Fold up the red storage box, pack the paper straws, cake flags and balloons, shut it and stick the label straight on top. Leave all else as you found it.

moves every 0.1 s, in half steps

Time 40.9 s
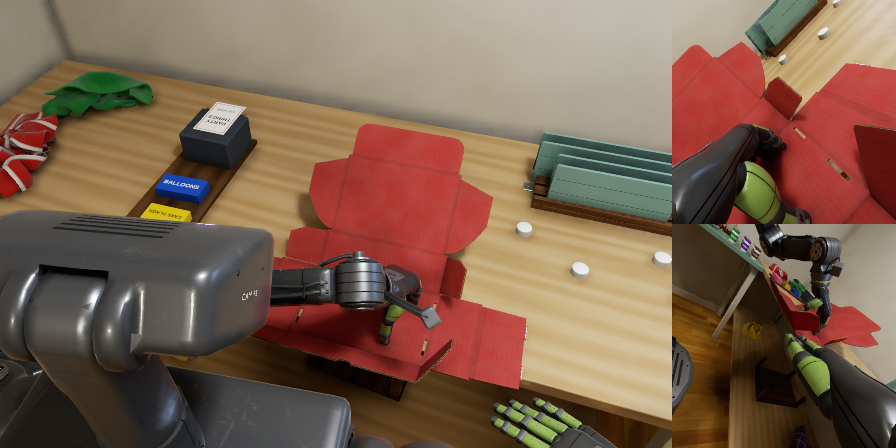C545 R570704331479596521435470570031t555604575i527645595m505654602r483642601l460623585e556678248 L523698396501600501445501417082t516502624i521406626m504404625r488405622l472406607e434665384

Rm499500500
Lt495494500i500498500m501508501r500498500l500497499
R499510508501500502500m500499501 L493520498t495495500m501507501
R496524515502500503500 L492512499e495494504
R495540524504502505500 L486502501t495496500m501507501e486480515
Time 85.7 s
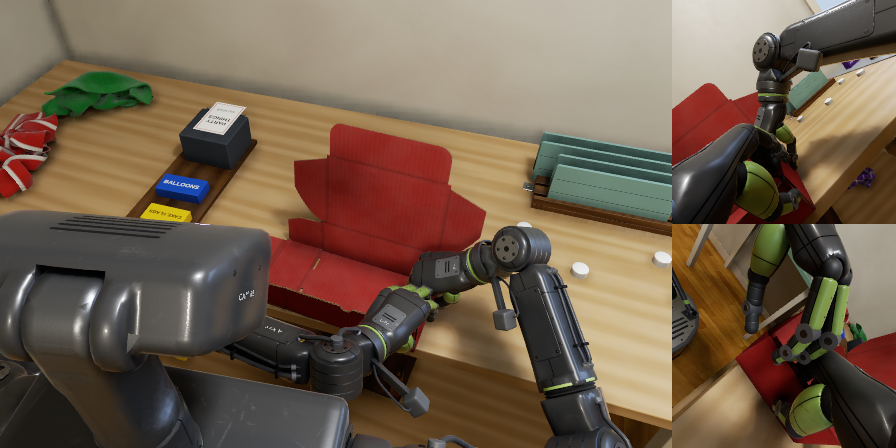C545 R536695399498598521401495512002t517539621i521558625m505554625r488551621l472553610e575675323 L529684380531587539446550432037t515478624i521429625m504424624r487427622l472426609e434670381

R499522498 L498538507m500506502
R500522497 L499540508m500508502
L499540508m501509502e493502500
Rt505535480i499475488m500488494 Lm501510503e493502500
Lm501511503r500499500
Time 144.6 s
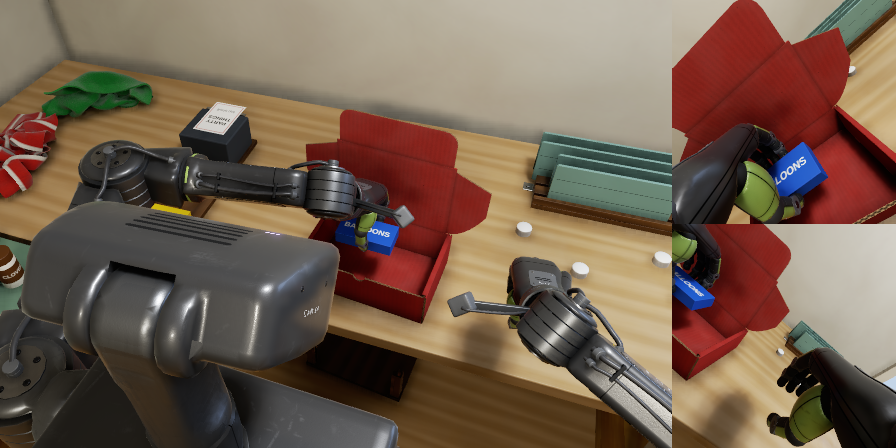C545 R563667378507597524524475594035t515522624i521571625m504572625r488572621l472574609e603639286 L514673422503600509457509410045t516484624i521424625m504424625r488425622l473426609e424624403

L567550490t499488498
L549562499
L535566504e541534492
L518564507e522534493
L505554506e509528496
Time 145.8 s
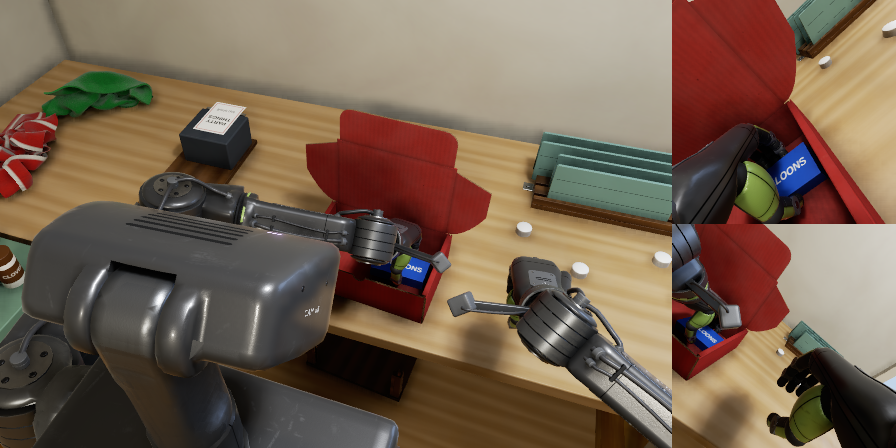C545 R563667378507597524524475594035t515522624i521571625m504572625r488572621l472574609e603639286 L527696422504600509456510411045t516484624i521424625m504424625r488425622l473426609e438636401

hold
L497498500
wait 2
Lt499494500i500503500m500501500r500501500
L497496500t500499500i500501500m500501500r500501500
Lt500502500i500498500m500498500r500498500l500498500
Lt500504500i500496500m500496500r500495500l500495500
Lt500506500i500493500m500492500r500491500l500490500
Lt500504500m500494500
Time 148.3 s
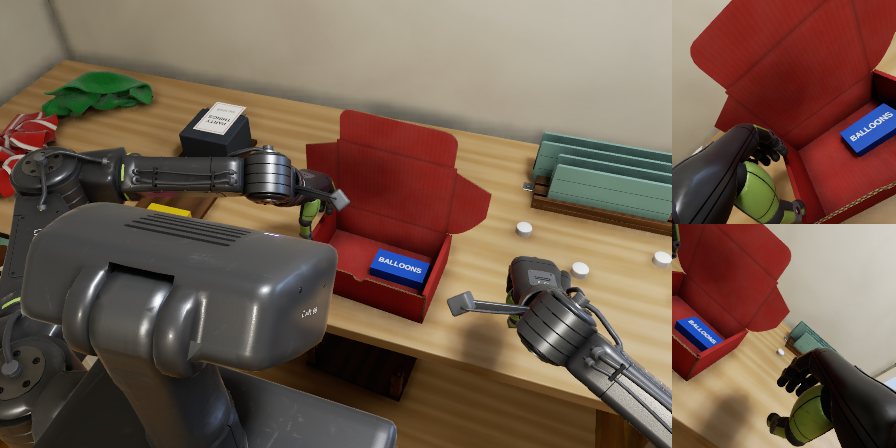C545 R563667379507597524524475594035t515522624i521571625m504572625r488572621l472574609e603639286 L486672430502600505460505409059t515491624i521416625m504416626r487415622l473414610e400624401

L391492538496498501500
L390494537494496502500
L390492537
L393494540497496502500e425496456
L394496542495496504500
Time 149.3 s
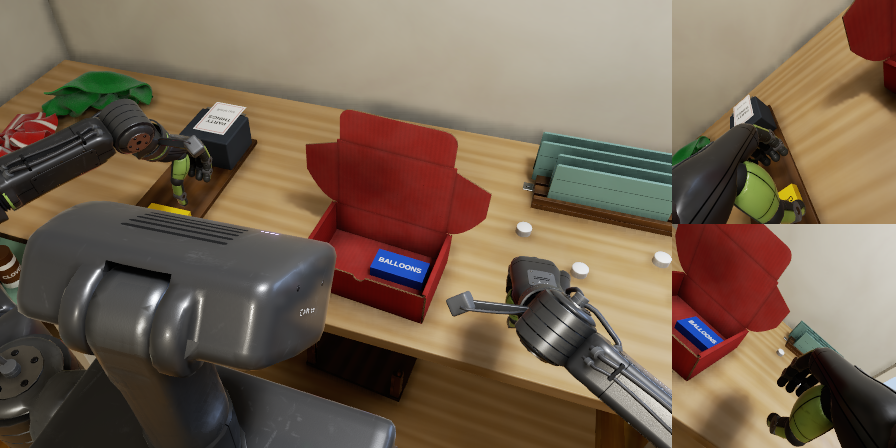C545 R563667379507597524524475594035t515522624i521571625m504572625r488572621l472574609e603639286 L428671453498600495467495406059t515491624i521416625m504416626r487415622l473414610e365625380

L405502543496496501500e484494482
L421514534497496502500e489498488
L446532521
L470544507
L490540500
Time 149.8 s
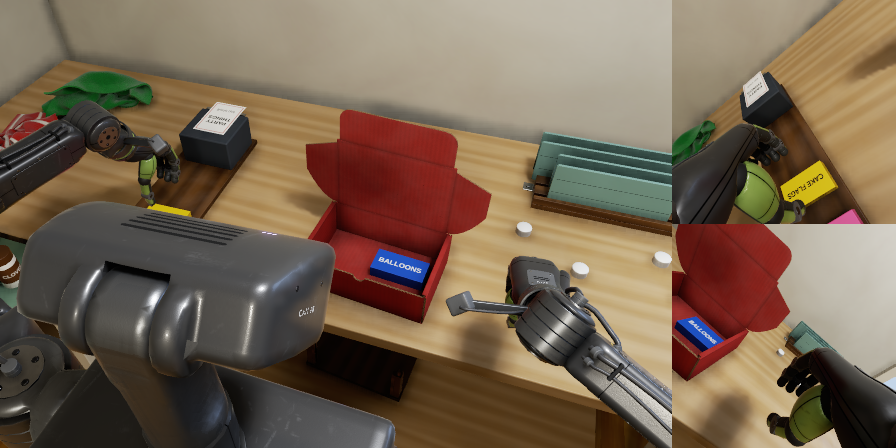C545 R563667379507597524524475594035t515522624i521571625m504572625r488572621l472574609e603639286 L412679459498600492468492405059t515491624i521416625m504416626r487415622l473414610e362626377

L498526497
L500510497
L500500497500498500500
hold
hold
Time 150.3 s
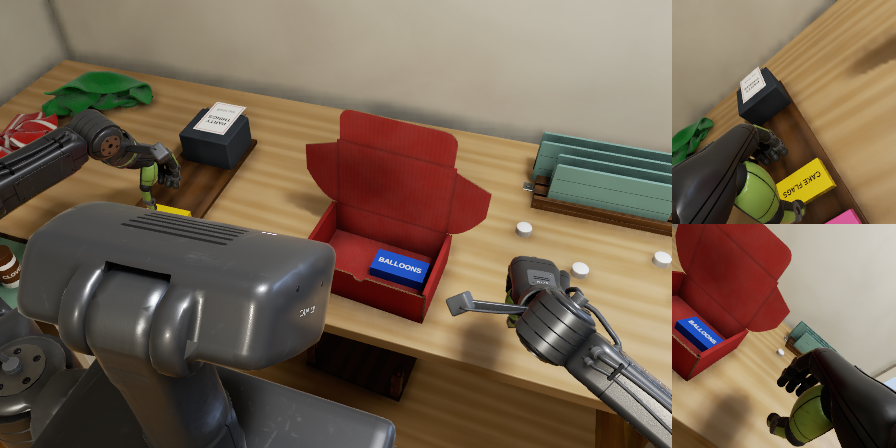C545 R563667379507597524524475594035t515522624i521571625m504572625r488572621l472574609e603639286 L412681459498600492469492405059t515491624i521416625m504416626r487415622l473414610e362627377

L500514497
L499532496
L496544495
L496542495
L499534496
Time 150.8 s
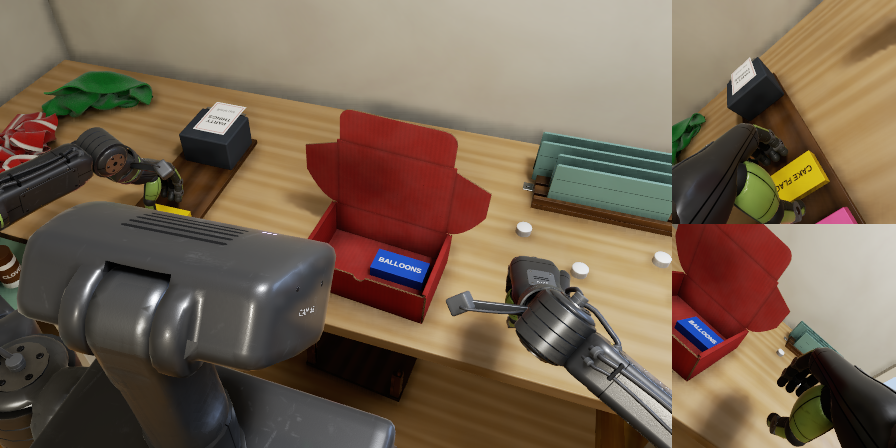C545 R563667379507597524524475594035t515522624i521571625m504572625r488572621l472574609e603639286 L412691458498600492469492405059t515491624i521416625m504416626r487415622l473414610e362630377

L499526496
L500512497
hold
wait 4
L503496498
hold
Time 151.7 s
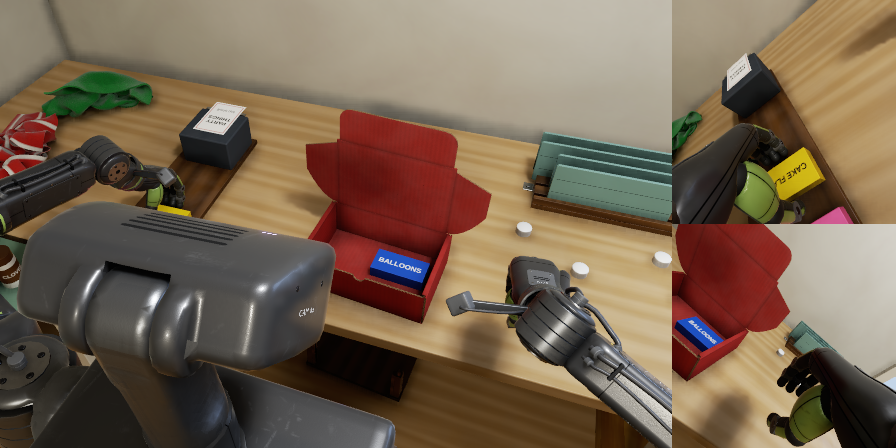C545 R563667379507597524524475594035t515522624i521571625m504572625r488572621l472574609e603639286 L412694458498600492469492405059t515491624i521416625m504416626r487415622l473414610e362631377

hold
L499498498
hold
Lt500495500i500505500m500505500r500505500l500504500
hold
Lt500495500i500505500m500505500r500505500
Lt500496500i500505500m500506500r500505500l500503500
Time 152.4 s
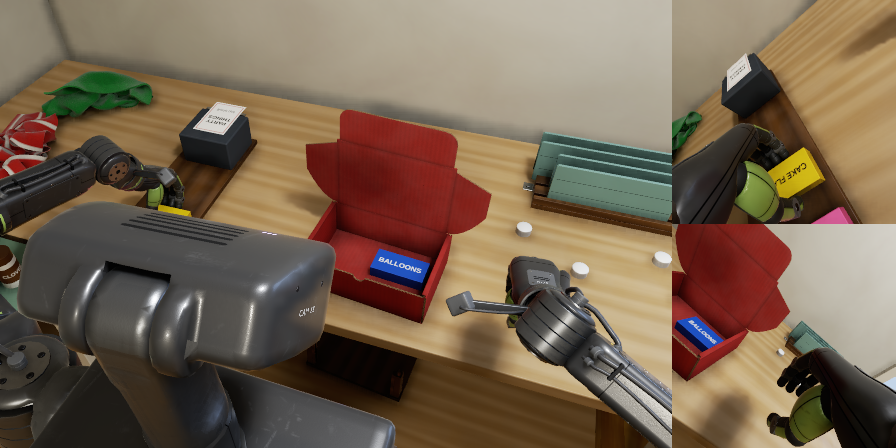C545 R563667379507597524524475594035t515522624i521571625m504572625r488572621l472574609e603639286 L412694458498600492469492405049t515486624i521422625m504421626r487421622l473418610e362631377

Lt500496500i500505500m500506500r500505500l500503500
Lt500496500i500505500m500506500r500506500l500503500
Lt500496500i500505500m500506500r500506500l500503500
Lt500500499i501500500m500501500r500506500l500504500
Lt500495499i500501500m500501499l500508500
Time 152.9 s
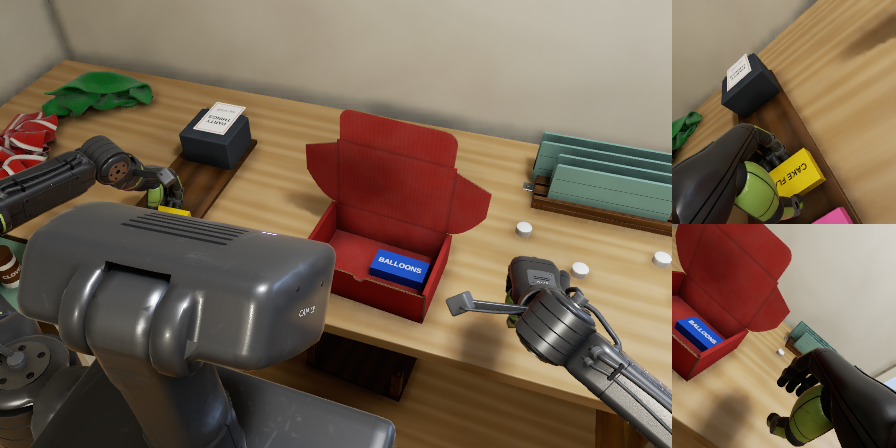C545 R563667379507597524524475594035t515522624i521571625m504572625r488572621l472574609e603639286 L412694458498600492469492405043t515485624i521426625m504427626r487429622l473424610e362631377

Lt500489499i500503500m500501499r500502499
Lt500486499i500505499m500503499r500502499
Lt500488499
Lt500488498i500507499m500505499l499502500
hold
Lt499488498
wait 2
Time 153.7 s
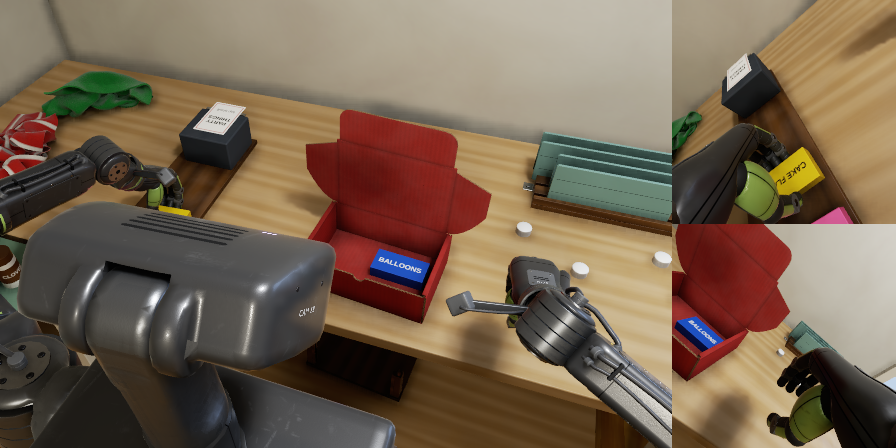C545 R563667379507597524524475594035t515522624i521571625m504572625r488572621l472574609e603639286 L412694458498600492469492405040t516482624i521427626m504428625r487429622l472431610e362631377

hold
L500492497
L500480497
L496462498
L490446493
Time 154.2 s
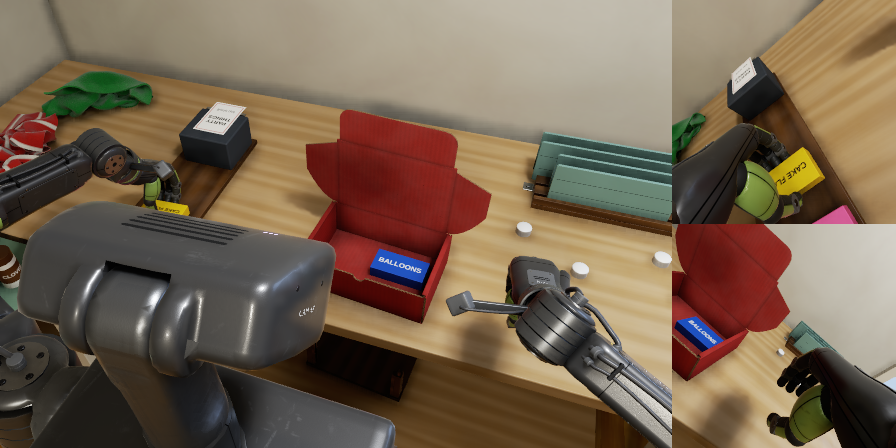C545 R563667379507597524524475594035t515522624i521571625m504572625r488572621l472574609e603639286 L411689458498600492469492405039t515482624i521427626m504428625r487429622l472431610e361630376

L486438491
L484444489
L488460491
L496482495
hold
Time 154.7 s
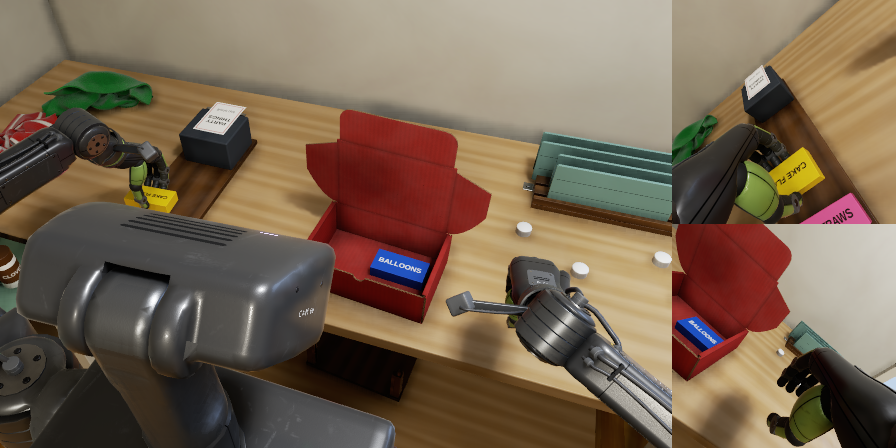C545 R563667379507597524524475594035t515522624i521571625m504572625r488572621l472574609e603639286 L408679456498600492469492405039t515482624i521427626m504428625r487429622l472431610e359628374

hold
hold
L520494490e502494503
L543490481e509492508
L573484471e516492515
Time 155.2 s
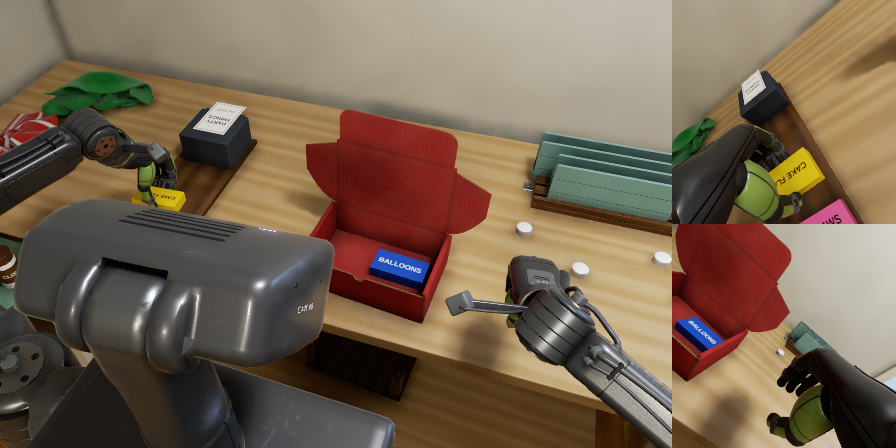C545 R563667379507597524524475594035t515522624i521571625m504572625r488572621l472574609e603639286 L415678454498600492469492405039t515482624i521427626m504428625r487429622l472431610e360627374

L594484462t498488498e525490526
L606480458e533490535
L606480458
L608482457
L606480458
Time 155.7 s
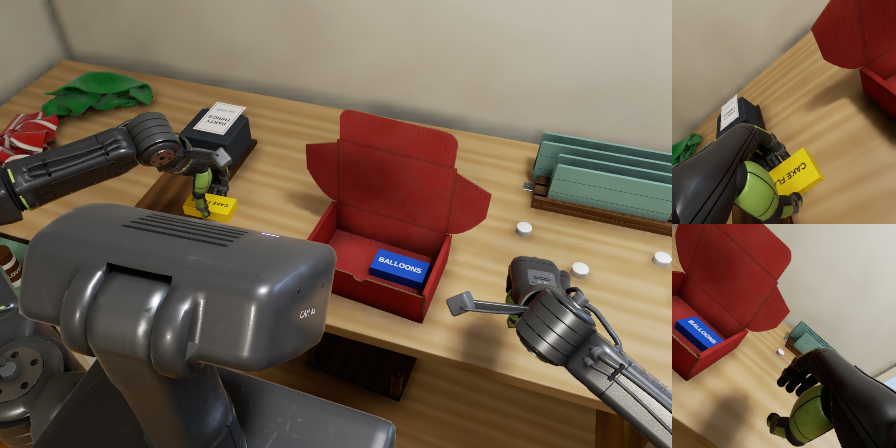C545 R563667379507597524524475594035t515522624i521571625m504572625r488572621l472574609e603639286 L443673444497600493469492405039t514482624i521427626m504428625r487428622l472431610e369625383

L606482458500502500500
L608486457498506501500
L609490456498508501500e576486545
L608494457499510498500e577488540
L607496460499512498500e585490537
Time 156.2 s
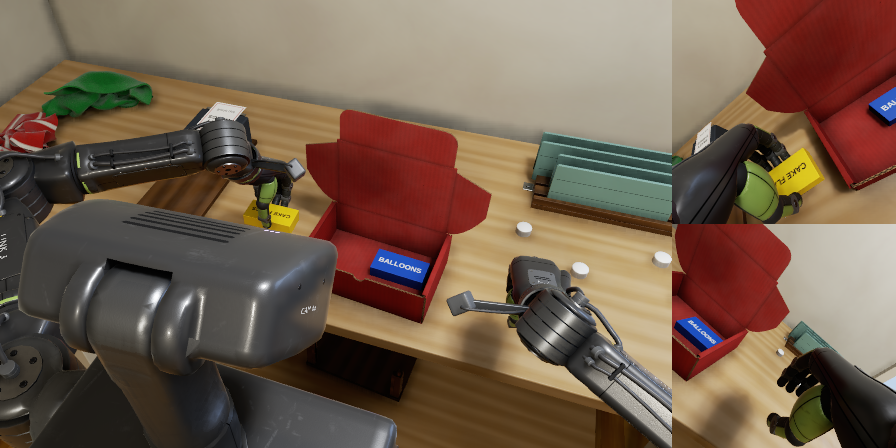C545 R563667379507597524524475594035t515522624i521571625m504572625r488572621l472574609e603639286 L472671433497600492463491407039t514482624i521427626m504428625r487428622l472431610e387622396

L605500460498514501500e587496533
L603502461500514500500e587498527
L596512461499512498500e583504521
L575534469e565514514
L553552478500504500500
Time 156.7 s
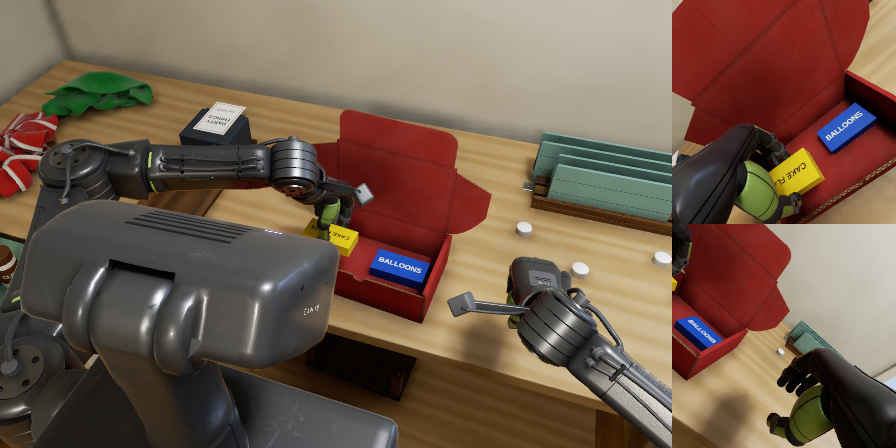C545 R564667378507597524525475594035t515522624i521571625m504572625r488572621l472574609e603639286 L497676424495600491455490411039t514482624i521427626m504428625r487428622l472431610e409622402

L531568485
L517572490
L505566494
L500556497
L497536500
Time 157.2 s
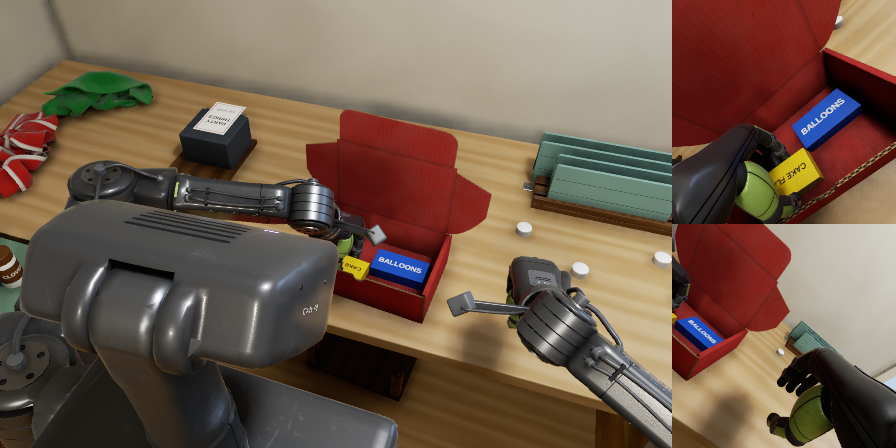C545 R563667378507597524524475594035t515522624i521571625m504572625r488572621l472574609e603639286 L501694422495600491454490412039t514482624i521427626m504428625r487428622l472431610e415632403

L497520500
hold
hold
hold
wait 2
L496498501e503492500
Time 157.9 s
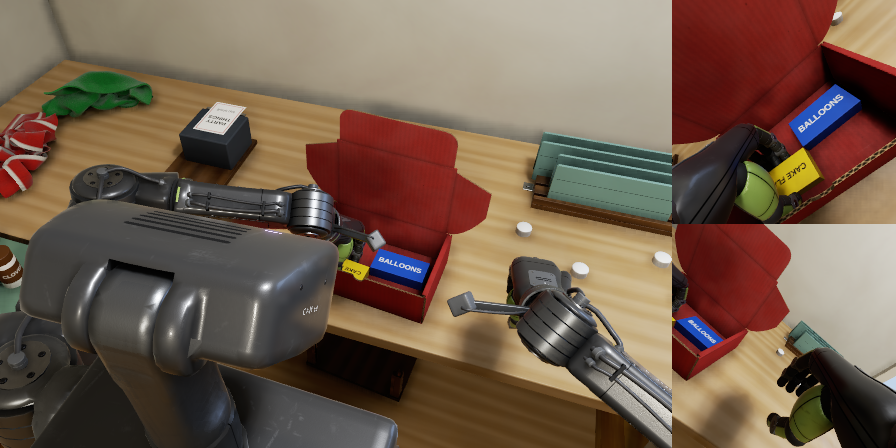C545 R563667378507597524524475594035t515522624i521571625m504572625r488572621l472574609e603639286 L501695422495600492454490412039t514482624i521427626m504428625r487428622l472431610e415634403

Lt500488498m501504499
L497498500
hold
hold
Lt500491499i499505499m500503500r501501500
Lt500497500i500502500m500501500r500501500
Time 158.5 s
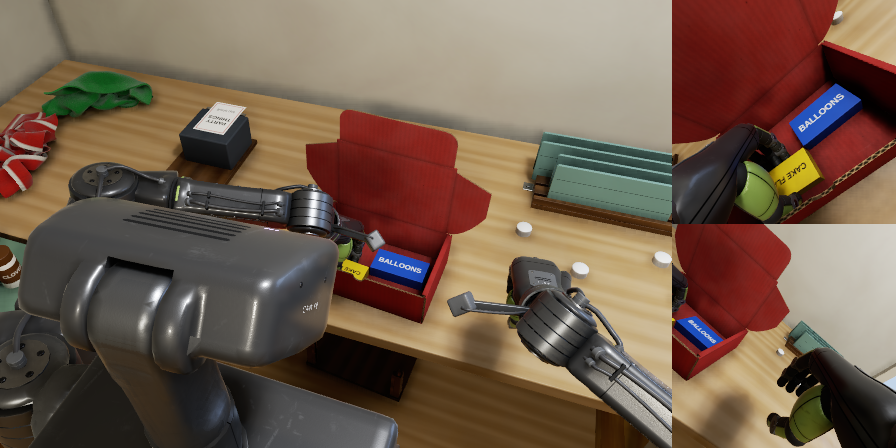C545 R563667378507597524524475594035t515522624i521571625m504572625r488572621l472574609e603638286 L501696422495600492454490412040t515482624i521427626m504427626r487428622l472431610e415633403

Lt500501500i500499500m500499500r500499500l500499500
Lt500503500i500497500m500497500r500497500l500496500
Lt500504500i500495500m500495500r500495500l500494500
hold
Lt500503500l500498500
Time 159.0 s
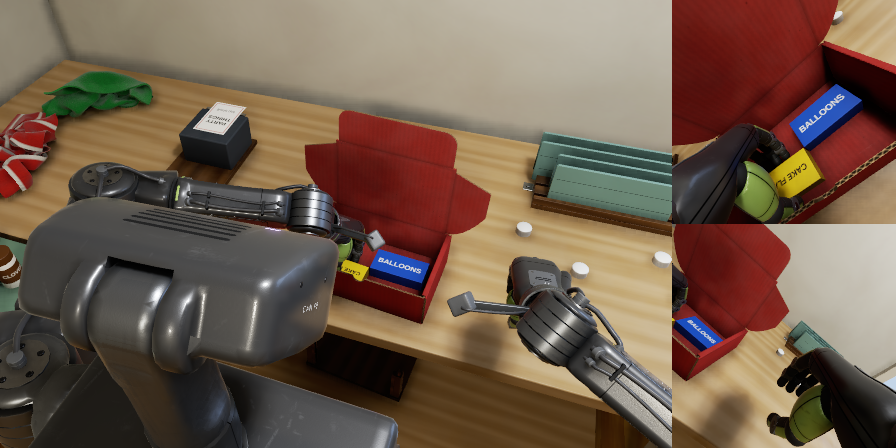C545 R563667378507597524524475594035t515522624i521571625m504572625r488572621l472574609e603638286 L501696423495600492454490412049t515486625i521422626m504423626r487424622l472425610e415633403

hold
L496496498
L497484500
L498468501
L495444506t500499500i500499500m500499500r500497500l500495500
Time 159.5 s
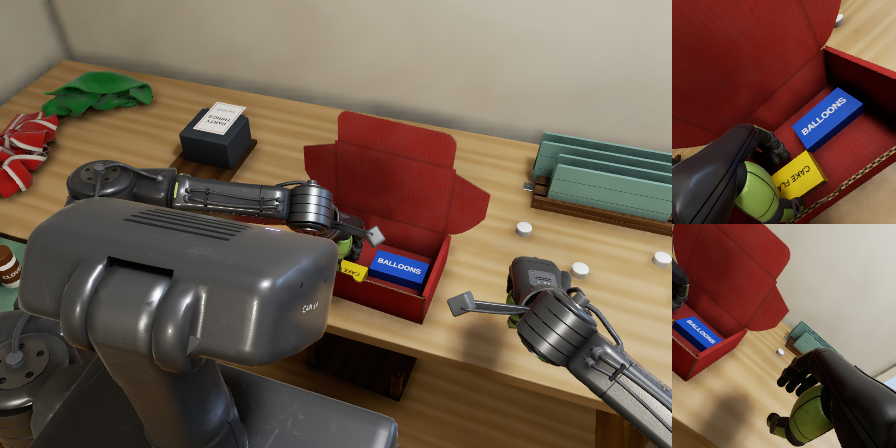C545 R563667378507597524524475594035t515522624i521571625m504572625r488572621l472574609e603638286 L501692423495600492454490412051t515488625i521422626m504422626r487423622l472425610e414631403

L490426513t500498500l500493500
L476420518502498499500
L457428519
L429450508502496499500t500499500e436472488
L405472493504496499500e414480479
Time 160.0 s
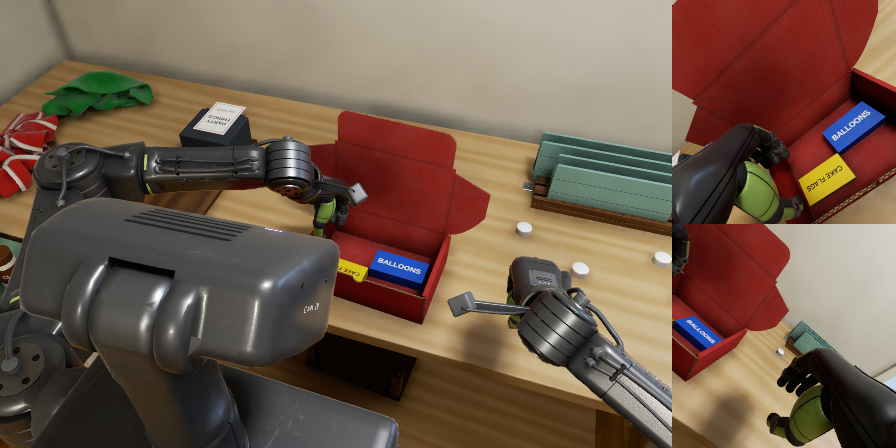C545 R563667378507597524524475594035t515522624i521571625m504572625r488572621l472574609e603639286 L492675427496600493456492411050t515486625i521421626m504421626r487420622l472418610e405623402

L392484486504494499500r500501500
L388488484503494498500
L387492482503494498500
L388492484504494499500
L388492486504494499500
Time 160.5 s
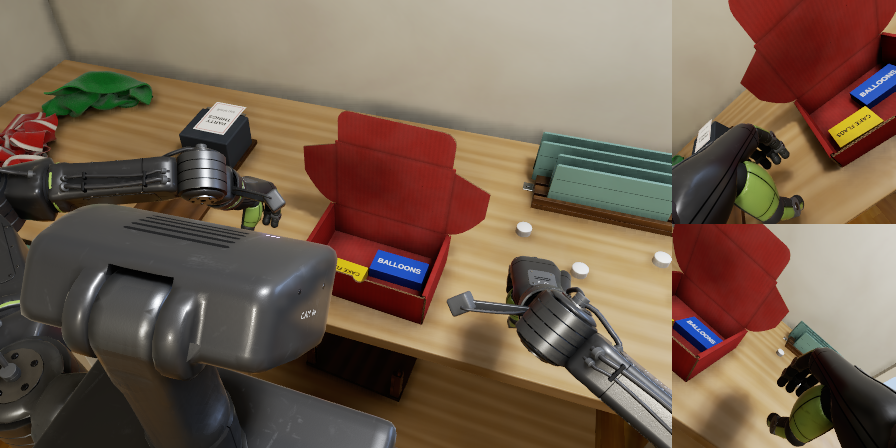C545 R563667379507597524524475594035t515522624i521571625m504572625r488572621l472574609e603640286 L462672422498600497461497408049t515486625i521421626m504421626r487421622l472418610e376623389

L391494494504494499500e407502425
L393496510504494499500
L396496525504494499500
L396500538502494499500
L398500544503494498500
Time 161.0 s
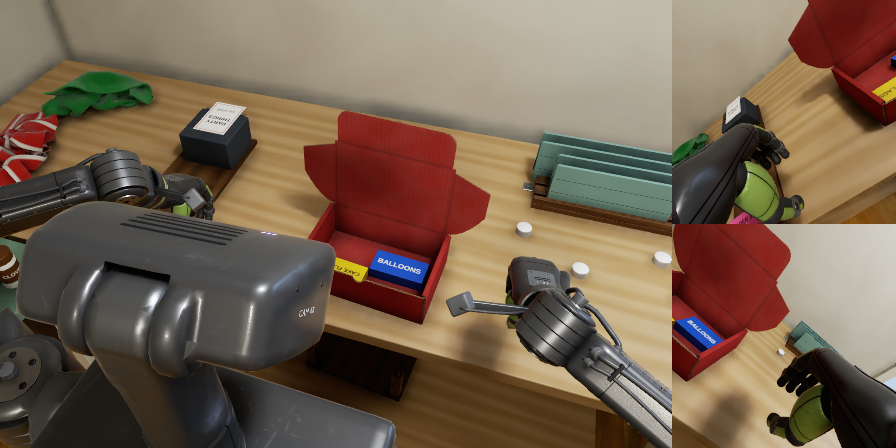C545 R563667378507597524524475594035t515522624i521571625m504572625r488572621l472574609e603639286 L433671426500600500466500406049t515486625i521421626m504421626r487421622l472418610e356625369

L396498545504494499500
L398498544504494499500
L402502543506494498500
L414510539506494498500
L438526531
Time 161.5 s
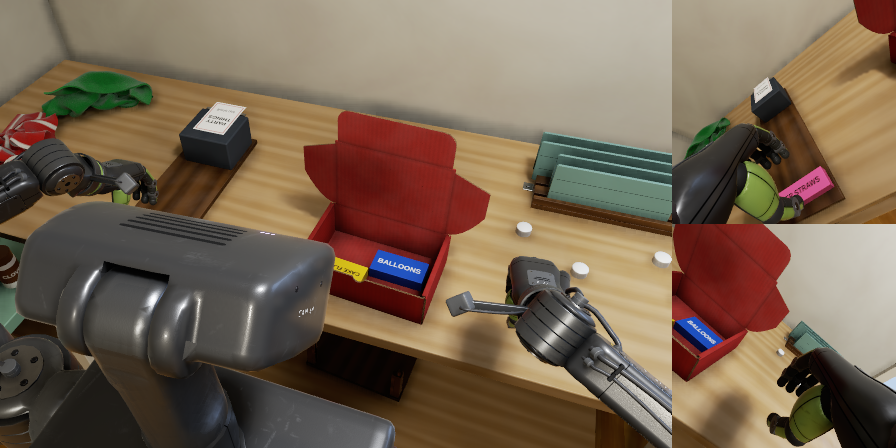C545 R563667378507597524524475594035t515522624i521571625m504572625r488572621l472574609e603639286 L407672438502600505471505404049t515486625i521421626m504421626r487421622l472418610e348627355

L464542519
L484542509501498502500
L497534502
L503518500
hold
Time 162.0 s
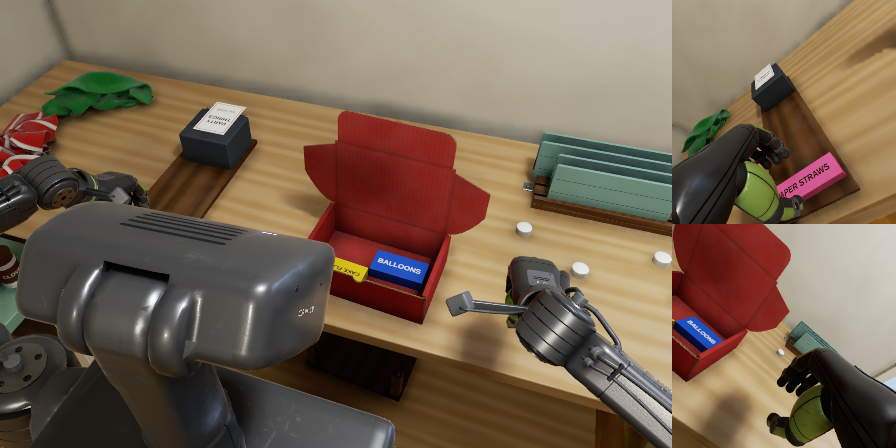C545 R563667378507597524524475594035t515522624i521571625m504572625r488572621l472574609e603639286 L402682441501600505472506404049t515486625i521421626m504421626r487421622l472418610e348628354

L502498499
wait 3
L503498498
hold
hold
L503498500
hold
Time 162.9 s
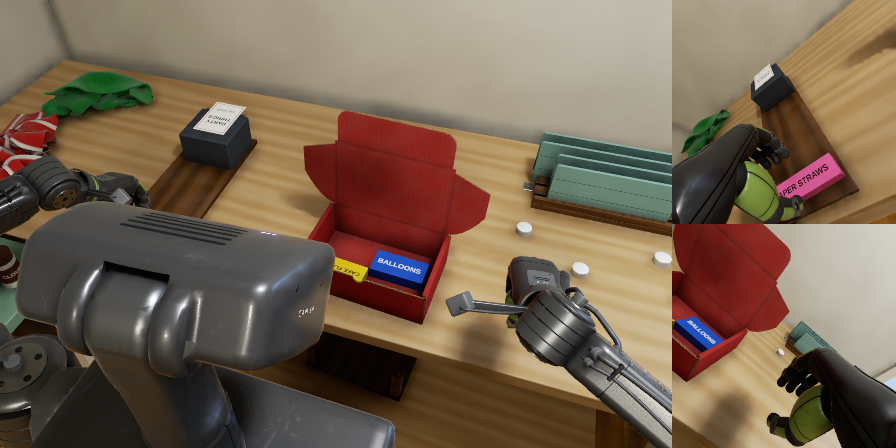C545 R563667378507597524524475594035t515522624i521571625m504572625r488572621l472574609e603639286 L402682441501600506472506404049t515486625i521421626m504421626r487421622l472418610e348628355

hold
L500516500
L501534502
L501544502
L501544502
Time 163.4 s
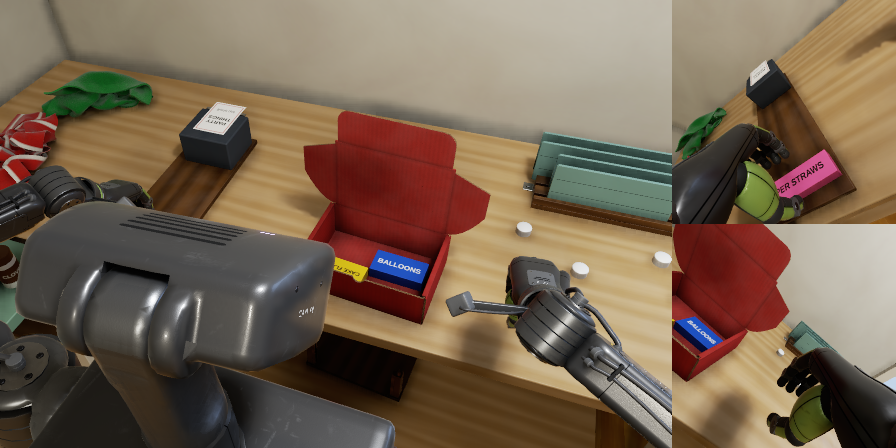C545 R563667378507597524524475594035t515522624i521571625m504572625r488572621l472574609e603639286 L402688442501600506472506404049t515486625i521421626m504421626r487421622l472418610e349628356

L501536502
L503526500
L502514499
hold
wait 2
Lt500495500i500505500m500506500r500506499l500503500
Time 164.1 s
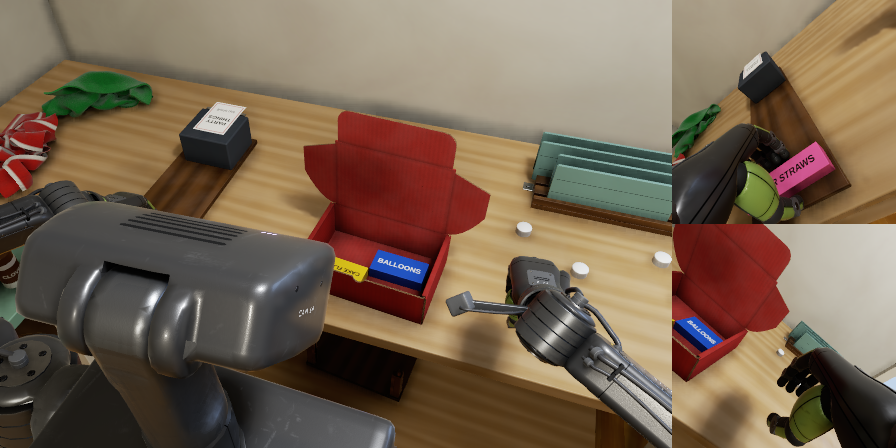C545 R563667378507597524524475594035t515522624i521571625m504572625r488572621l472574609e603639286 L402695442501600506472506404049t515486625i521421626m504421626r487421622l472418610e349629357

hold
Lt500495500i500506500m500506500r500505500l500503500
Lt500495500i500506500m500506500r500505500l500503500
Lt500495500i500506500m500506500r500505500l500504500
Lt500495500i500506500m500506500r500505500
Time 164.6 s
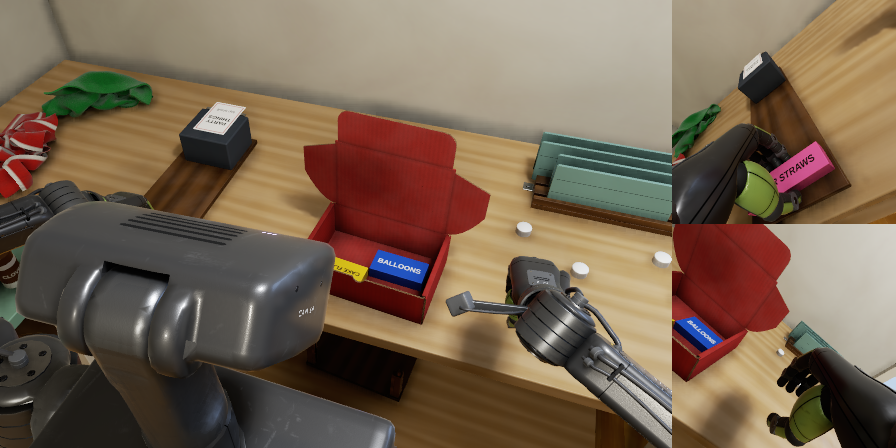C545 R563667378507597524524475594035t515522624i521571625m504572625r488572621l472574609e603639286 L402695442501600506472506404033t515479625i521430626m504430626r487430621l472423610e349629357

Lt500500499i500507499m500501499r500505500l500504500
Lt500495499i500503499m500502499r500507500l500511500
Lt501490498i500503499m500502499r500501500
Lt501484497i500504499m500504499r501501500
Lm500503499
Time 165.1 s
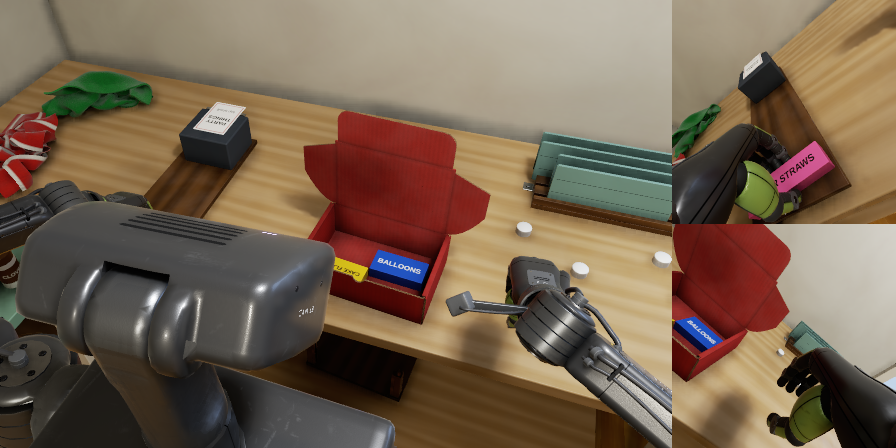C545 R563667378507597524524475594035t515522624i521571625m504572625r488572621l472574609e603639286 L402695442501600506472506404030t516478624i521432626m504432625r487433622l472435610e349629357

Li500506499m500504499l500501500
Lt500488497
Li499507498
hold
hold
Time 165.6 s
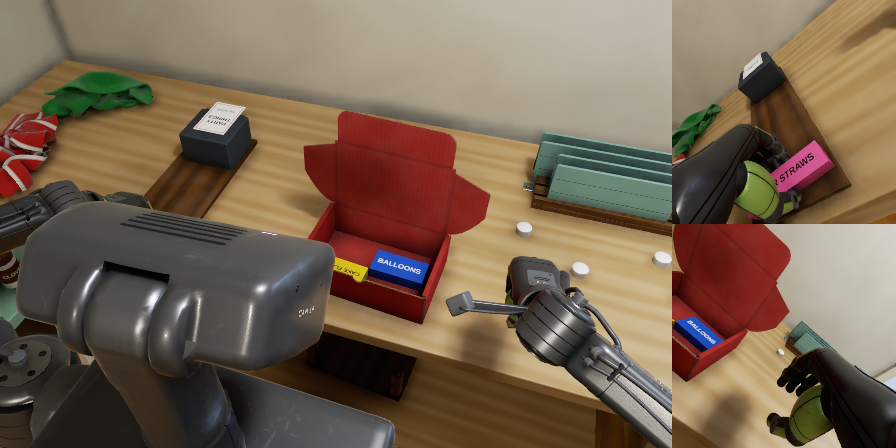C545 R563667378507597524524475594035t515522624i521571625m504572625r488572621l472574609e603639286 L402695442501600506472506404030t516478624i521432625m504433626r488433622l472436610e349629357

L500492497
L500482497
L495464496
L490444493
L486438491
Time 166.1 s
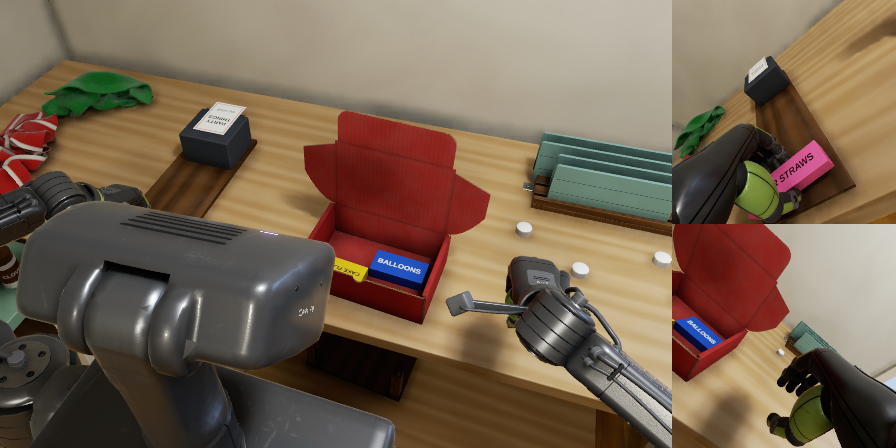C545 R563667379507597524524475594035t515522624i521571625m504572625r488572621l472574609e603639286 L401688441501600506472506404030t516478624i521432625m504433626r488433622l472436610e348628355

L486444491t499488498i500506499r500503499
L489460496
L496482498
hold
hold
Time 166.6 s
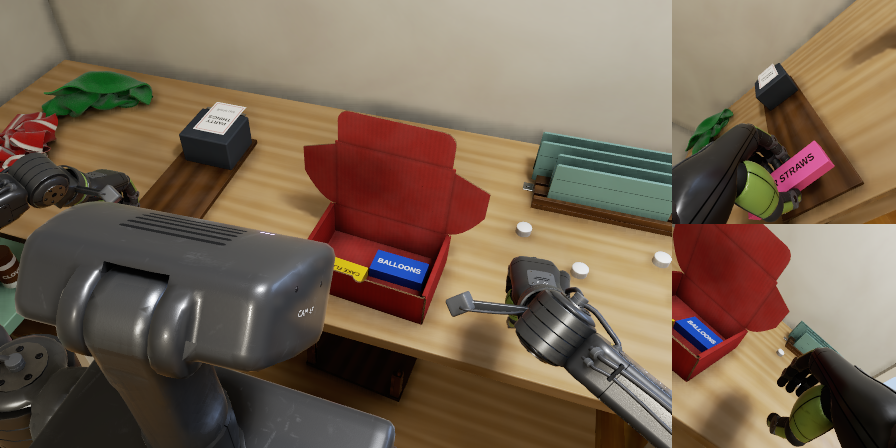C545 R563667378507597524524475594035t515522624i521571625m504572625r488572621l472574609e603639286 L399680440501600506472506404030t516478624i521432626m504433626r488434622l472436610e347627352

L524494495
L550490490
L580486488
L600484483
Re500502500 L613482481e535494564
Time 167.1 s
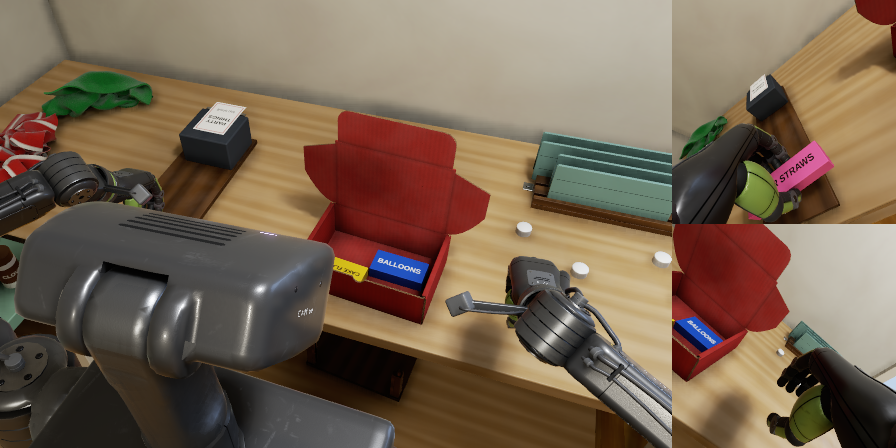C545 R563667378507597524524475594035t515522624i521571625m504572625r488572621l472574609e603639286 L414677438501600506472506404030t516478624i521432626m504433626r488434622l472436610e350628360

L617482480e545488571
L617480480
L616482478
L617482480499502498500
L616486478500504500500t498488497r500502499e578488574
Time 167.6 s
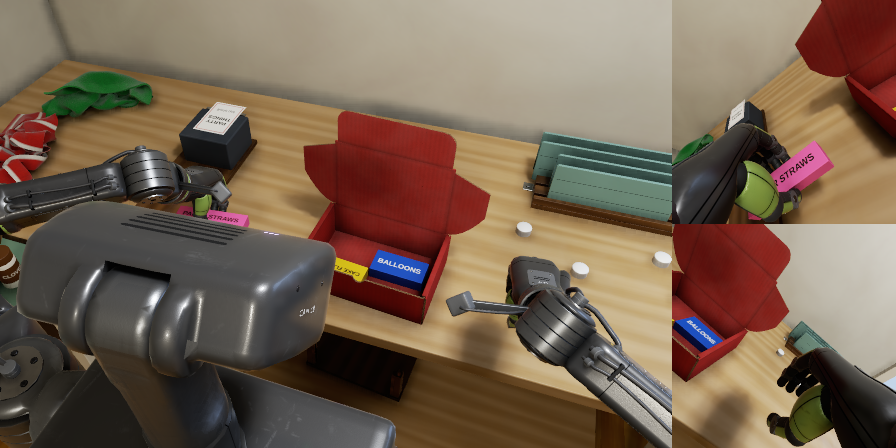C545 R563667379507597524524475594035t515522624i521571625m504572625r488572621l472574609e603639286 L446673433501600506472506404030t516478624i521432626m504433626r488434622l472436610e365625380

L613490478502506499500e582484566
L616492478502508499500
L613496478502510499500
L613498478502510499500
L613498478503510498500
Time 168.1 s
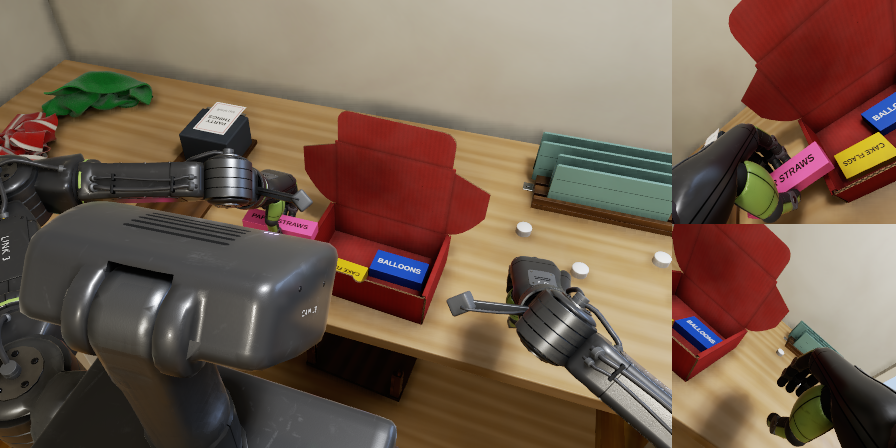C545 R563667379507597524524475594035t515522624i521571625m504572625r488572621l472574609e603640286 L477672428502600507465507407030t515478624i521432626m504433626r487433622l472436610e390623397

L615496477503510498500e602498534
L612498476502510499500e604496525
L609502479502510499500e605496517
L601516485502510499500
L588526492503506498500
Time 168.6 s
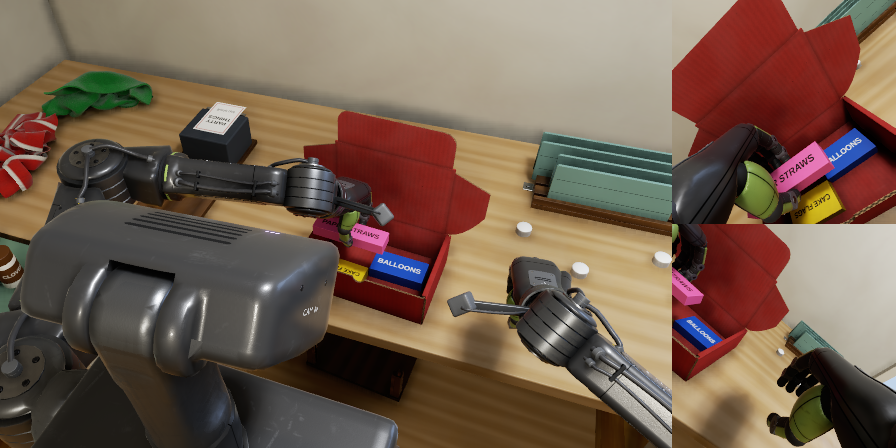C545 R563667378507597524524475594035t515522624i521571625m504572625r488572621l472574609e603639286 L507673423503600508456509411030t515478624i521432626m504433626r487433622l472436610e417623403

L570546497502504499500
L554556505
L533558511
L517550512e525524496
L506532508
